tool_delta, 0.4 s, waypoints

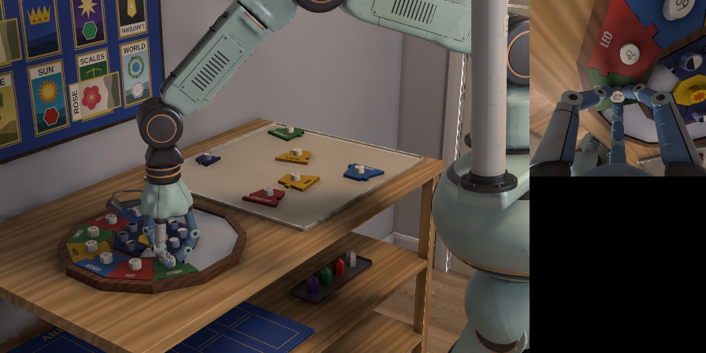R -178 672 1285, 1 100 -1, 16 1 99, 16, tips 0 -17 146, 14 8 145, -13 8 145. Base. Camera 707, 0 37 93, 100 1 0

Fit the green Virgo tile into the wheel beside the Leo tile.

R500500500500500500505t500497500i503502500m497502500 B500500500
